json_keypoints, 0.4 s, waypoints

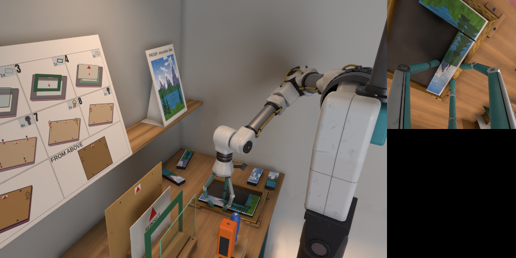R 401 -230 25, -1 4 -100, -16 99 4, 55, tips 0 -42 200, 24 18 198, -24 18 198. Base. Camera -25 639 775, 50 -77 -40, -83 -56 3
{"arm": {"points": [402.0, -235.3, 145.2, 406.8, -267.4, 23.8, 395.1, -193.5, 26.9], "thumb": [0.0, -42.1, 199.7], "index": [23.6, 18.0, 197.7], "middle": [-23.6, 18.0, 197.6]}, "base": [0.0, 0.0, 0.000]}

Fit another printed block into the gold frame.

{"arm": {"points": [401.7, -237.8, 166.0, 409.1, -286.4, 43.9, 392.1, -179.8, 48.3], "thumb": [0.0, -43.5, 199.7], "index": [47.2, 25.1, 199.3], "middle": [-47.9, 25.5, 199.9]}, "base": [-0.1, 0.1, 0.000]}
